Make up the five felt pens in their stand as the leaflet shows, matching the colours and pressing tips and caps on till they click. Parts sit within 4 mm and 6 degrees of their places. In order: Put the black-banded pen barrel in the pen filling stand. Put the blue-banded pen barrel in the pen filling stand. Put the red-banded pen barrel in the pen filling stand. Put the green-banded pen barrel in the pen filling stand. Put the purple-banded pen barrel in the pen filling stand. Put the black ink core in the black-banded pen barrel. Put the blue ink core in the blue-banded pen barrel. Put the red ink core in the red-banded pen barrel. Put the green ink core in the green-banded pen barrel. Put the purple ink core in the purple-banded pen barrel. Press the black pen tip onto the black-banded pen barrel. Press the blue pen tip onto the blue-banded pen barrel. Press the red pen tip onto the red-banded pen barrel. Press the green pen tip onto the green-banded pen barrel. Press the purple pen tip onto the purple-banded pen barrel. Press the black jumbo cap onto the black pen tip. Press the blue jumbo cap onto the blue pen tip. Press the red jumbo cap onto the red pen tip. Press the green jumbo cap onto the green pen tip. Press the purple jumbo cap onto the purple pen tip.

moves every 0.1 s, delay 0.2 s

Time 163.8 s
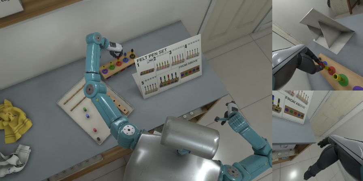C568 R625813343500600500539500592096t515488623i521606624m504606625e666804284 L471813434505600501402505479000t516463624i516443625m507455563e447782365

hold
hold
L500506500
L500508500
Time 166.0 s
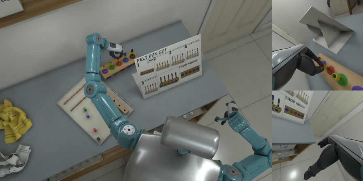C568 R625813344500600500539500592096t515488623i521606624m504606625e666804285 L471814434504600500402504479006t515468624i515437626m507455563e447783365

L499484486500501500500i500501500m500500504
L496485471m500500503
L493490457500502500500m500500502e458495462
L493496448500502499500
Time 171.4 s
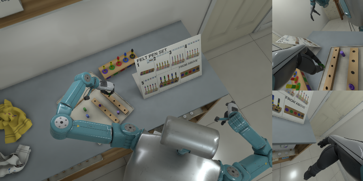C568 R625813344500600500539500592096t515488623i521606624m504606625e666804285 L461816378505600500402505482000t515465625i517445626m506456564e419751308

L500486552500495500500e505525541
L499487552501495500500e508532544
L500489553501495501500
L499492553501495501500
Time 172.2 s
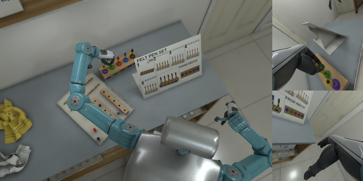C568 R625812344500600500539500592096t515488623i521606624m504606625e666804285 L460807421506600500405506468000t515465624i517445626m506455563e428778346

L500507506501499501500
L499504501
L500502500
hold
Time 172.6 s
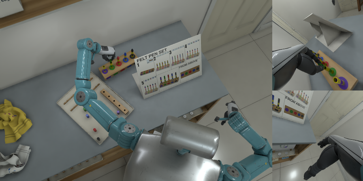C568 R625813344500600500539500592096t515488623i521606624m504606625e666804285 L461810427505600500406505467000t515465624i517445626m506455563e435782355

hold
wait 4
L500501500500500501500
L500503500
L500505500
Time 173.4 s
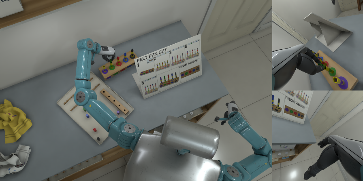C568 R625813344500600500539500592096t515488623i521606624m504606625e666804285 L461811427504600501406504467000t515465624i517445626m506455563e435782354

L500505500t502489496
L500505500
L500506500
L500506500
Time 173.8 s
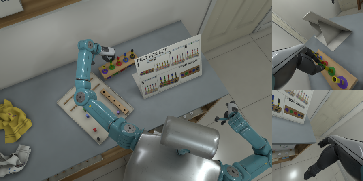C568 R625813344500600500539500592096t515488623i521606624m504606625e666804285 L461812427504600501406504467000t515465624i517445626m506455563e435782354

hold
L499505500
hold
hold
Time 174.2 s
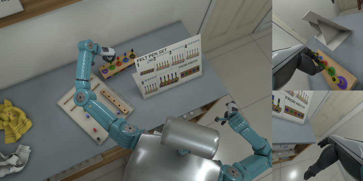C568 R625813343500600500539500592096t515488623i521606624m504606625e666804285 L461813427504600501406504467000t515465624i517445626m506455563e435783354

hold
L500506501
L500509501
L500511501
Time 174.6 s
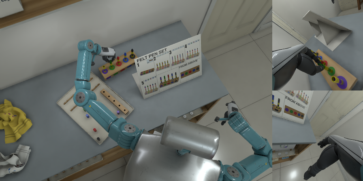C568 R625813343500600500539500592096t515488623i521606624m504606625e666804285 L461813427504600501406504467000t515465624i517445626m506455563e435783354

L499511500t503491498i501508497
L499511500t502493499i500506498m500500502
hold
Lm500501503
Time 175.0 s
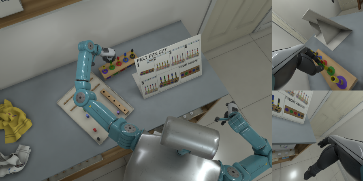C568 R625813343500600500539500592096t515488623i521606624m504606625e666804285 L461814427504600502406504467000t516465624i517444626m506455563e434783353

hold
Lt502496499i501505499
L500506500t500499500i500501500m500499499
L500504501t500501500i500499500m500499499
L500502501t500502500i500499500
L500501500t500502500i500498500m500500499
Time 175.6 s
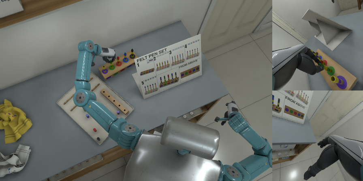C568 R625813343499600500539500592096t515488623i521606624m504606625e666804285 L461814427504600502406504467000t515465624i516444626m506456566e434783353

Lt500503500i499497500
Lt500505500i499493499m500500502
Lt500506500i499493499
L500498500t500503500i499495500m500502505
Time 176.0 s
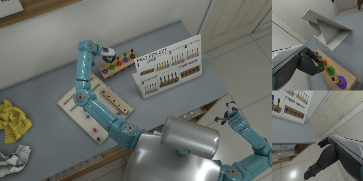C568 R625813344500600500539500592096t515488623i521606624m504606625e666804285 L461814427504600501406504467003t515467624i516442626m506455564e435783354

L500493500t500499500i500499500m500501504
L499487497t500498500m500500503
L496484486500499500500m500500502
L492485472501498500500m500500502
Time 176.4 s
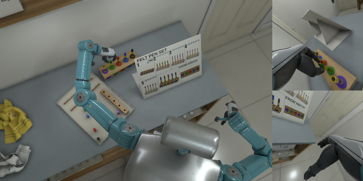C568 R625813344500600500539500592096t515488623i521606624m504606625e666804285 L461813427504600501406504467010t515471624i515435625m507457569e435783354

L489491460501498500500m500500502
L488498453500498500500m500500502e469445443
L488504450499497499500m500500502
L487508448499497498500m500500502
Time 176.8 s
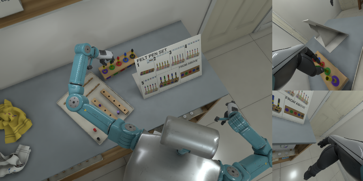C568 R625813344500600500539500592096t515488623i521606624m504606625e666804285 L457808417503600502407504465008t515470624i515436625m507457571e425774342

L486511449499497499500m500500502
L486513451500497499500
L487515451500497499500
L487517452499497499500e500494455
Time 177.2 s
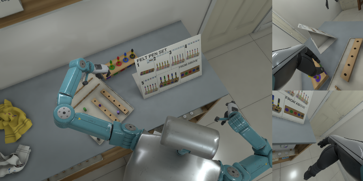C568 R625813344499600500539500592096t515488623i521606624m504606625e666804284 L452811393503600502408504460008t515470624i515436625m507457574e419751314

L488520453499498500500e500501457
L489523457499498500500e502502463
L491523466
L494522477499499500500
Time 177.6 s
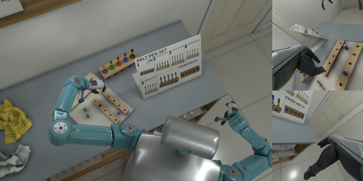C568 R625813344499600500539500592096t515488623i521606624m504606625e666804284 L447818375504600502410504457008t515470624i515436625m507457574e419749299

L497516488500499500500
L498510495
L499505499
L500503501
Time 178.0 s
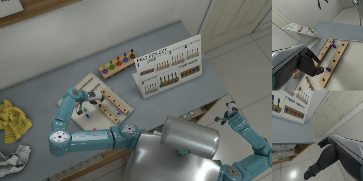C568 R625813344499600500539500592096t515488623i521606624m504606625e666804285 L445826364504600502411505455008t515470624i515436625m507457574e420750291

hold
hold
hold
hold
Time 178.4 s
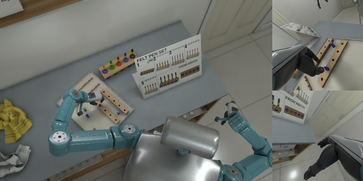C568 R625813344500600500539500592096t515488623i521606624m504606625e666804285 L444828364504600502411504455008t515470624i515436625m507457574e420751291

hold
L500509500
L500517500
L500520500
L500519500
L500513499
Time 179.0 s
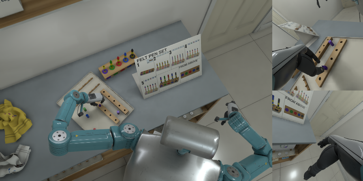C568 R625813344500600500539500592096t515488623i521606624m504606625e666804285 L445833364504600502411505455008t515470624i515436625m507457574e419752292

L500507500
hold
hold
Lt500497500i500502500
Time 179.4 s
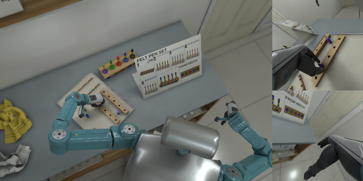C568 R625813344500600500539500592096t515488623i521606624m504606625e666804285 L445837364504600502411505455008t515470624i515436625m507457574e418755294

Lt500495500i500504500
Lt500495500
Lt500495500i500504500
Lt500495500i501504500
Lt500500499i501504500
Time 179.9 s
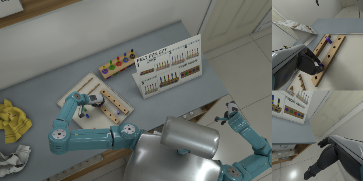C568 R625813344500600500539500592096t515488623i521606624m504606625e666804285 L444837364504600502411504455002t515465625i516440625m507457574e418755294

Lt500498499i500501500
Lt500494498i500504498m500500499
Lt501489497i501507497m500500497
Lt501488497i501509497
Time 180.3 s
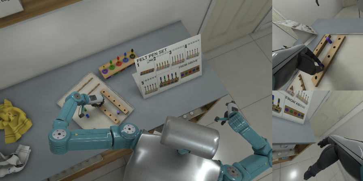C568 R625813344500600500539500592096t515488623i521606624m504606625e666804285 L444837364504600502411504455001t515465624i516442626m507457574e418755294

L500499500m500500497
L500494500m500500497
L500487501i502509497m500500497
L501477509t502491497m500500497
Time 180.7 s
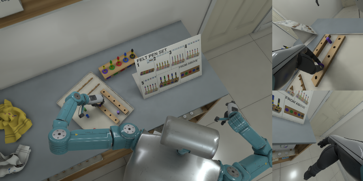C568 R625813344500600500539500592096t515488623i521606624m504606625e666804285 L444837364504600502411504455000t515462624i516442625m507456571e418755294

L502471518
L503469531m500500497e500493520
L505471541
L505474546
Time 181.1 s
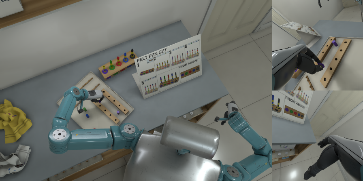C568 R625813344500600500539500592096t515488623i521606624m504606625e666804285 L445827369504600502411504455000t515462624i517442625m507456568e419752294

L505476548m500500497
L505478550
L505481551
L505484552m500499499
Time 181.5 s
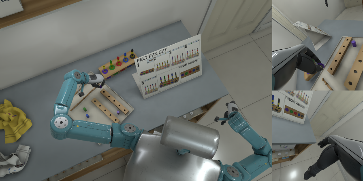C568 R625813344500600500539500592096t515488623i521606624m504606625e666804285 L447816389504600502411504455000t515462624i517442625m507456565e418753309

L505486551
L505491546
L504497539
L503502525
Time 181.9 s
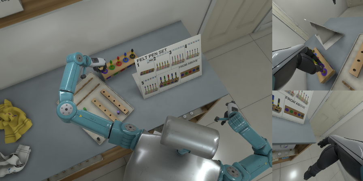C568 R625813344500600500539500592096t515488623i521606624m504606625e666804285 L449809410504600501411505455000t515462624i517442625m507455563e420763329

L501505512
L500504504
hold
L500501500
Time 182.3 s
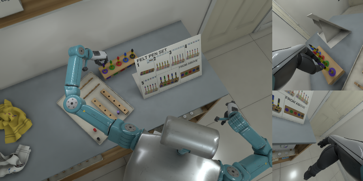C568 R625813344500600500539500592096t515488623i521606624m504606625e666804285 L450810420504600501411504455000t515462624i517442625m507455563e425774341

hold
hold
hold
hold
L500501500500500499500
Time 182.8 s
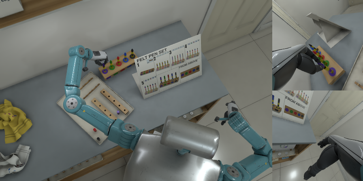C568 R625813344500600500539500592096t515488623i521606624m504606625e666804285 L450810420504600502411504455000t515462624i517442625m507455563e425774341

L499502500
L498504500499500499500
L499505500499500499500
L500506500
L500506500
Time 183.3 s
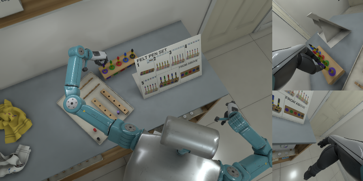C568 R625813344500600500539500592096t515488623i521606624m504606625e666804285 L449811420505600502411505455000t515462624i517442625m507455563e425774341

L500507500
L500507500t503491497
hold
hold
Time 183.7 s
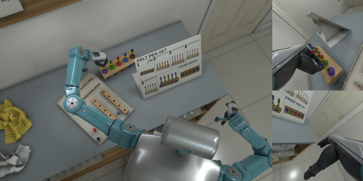C568 R625813343500600500539500592096t515488623i521606624m504606625e666804285 L449813420506600502411506455000t515462624i517442625m507455563e425774341

hold
L499506500
L500508500
L500510501
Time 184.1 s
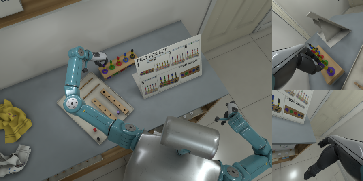C568 R625813343500600500539500592096t515488623i521606624m504606625e666804285 L449813420506600502411506455000t516462624i517442625m507455563e425774341

L500512501
hold
L500509500
hold
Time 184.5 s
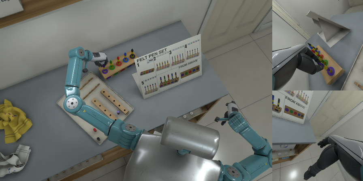C568 R625813343499600500539500592096t515488623i521606624m504606625e666804285 L449814420506600502411506455000t516462624i517442625m507455563e425774341

hold
L500506500t502494498i500507498
L500503500t501498499i500503499
L500501501t500501500i500499500
L500500501t500501500
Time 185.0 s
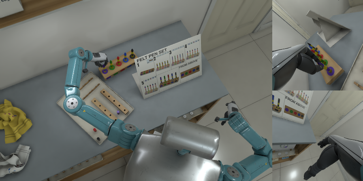C568 R625813343499600500539500592096t515488623i521606624m504606625e666804285 L449814420506600502411506455000t516462624i517442625m507455563e425774341

Lt500501500i500498500
L500500500t500502500i500498500
Lt501503500i500496500
L500499500i500497500
L500493500t500503500i500499500m500501503
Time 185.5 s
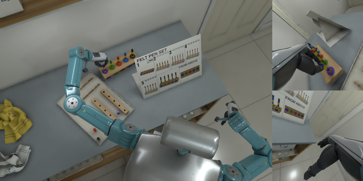C568 R625813344500600500539500592096t515488623i521606624m504606625e666804285 L449814420506600501411506455002t516465624i516440625m507455563e425774341

L500486499500502500500t499503500i499500500m500501507
L500479492500507500500i499500500m500502507
L499474483500512500500m499500507
L498476470500516500500m499500505
